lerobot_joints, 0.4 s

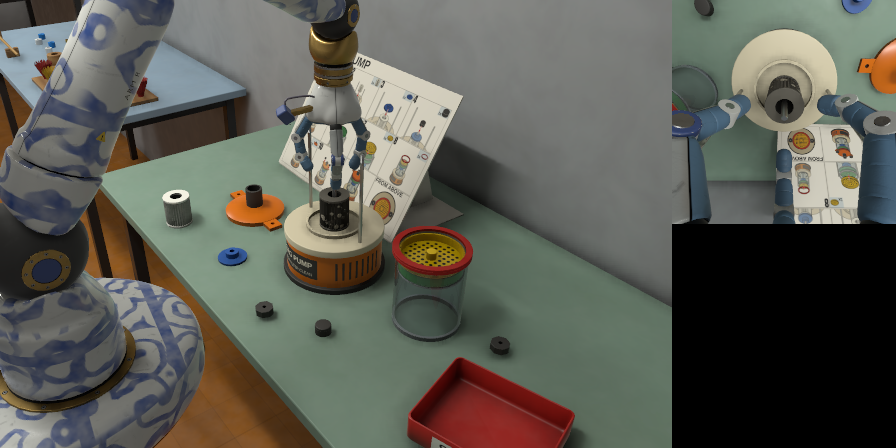R joints -8 28 17 91 -9 63 -41, 517 171 195, -1 0 -100, 37 93 0, 72, tips 0 -44 147, 38 22 146, -38 22 146. Torso joints 465. Base. Camera 85 -644 665, 40 75 -53, 88 -47 0
{"j1.pos": -8.4, "j2.pos": 28.0, "j3.pos": 16.5, "j4.pos": 91.0, "j5.pos": -8.5, "j6.pos": 62.6, "j7.pos": -41.3, "grip.pos": 50, "thumb_x.pos": 0.0, "thumb_y.pos": -44.0, "thumb_z.pos": 146.5, "index_x.pos": 37.9, "index_y.pos": 22.0, "index_z.pos": 146.1, "middle_x.pos": -37.6, "middle_y.pos": 21.8, "middle_z.pos": 146.5, "t1.pos": 464.7, "forward.pos": 0.0, "left.pos": 0.0, "turn_left.pos": 0.0}

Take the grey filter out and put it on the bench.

{"j1.pos": -8.7, "j2.pos": 29.0, "j3.pos": 16.3, "j4.pos": 91.1, "j5.pos": -9.1, "j6.pos": 61.1, "j7.pos": -40.9, "grip.pos": 51, "thumb_x.pos": 0.0, "thumb_y.pos": -44.2, "thumb_z.pos": 146.5, "index_x.pos": 38.2, "index_y.pos": 22.1, "index_z.pos": 146.1, "middle_x.pos": -37.6, "middle_y.pos": 21.9, "middle_z.pos": 146.3, "t1.pos": 464.7, "forward.pos": 0.1, "left.pos": 0.1, "turn_left.pos": 0.0}
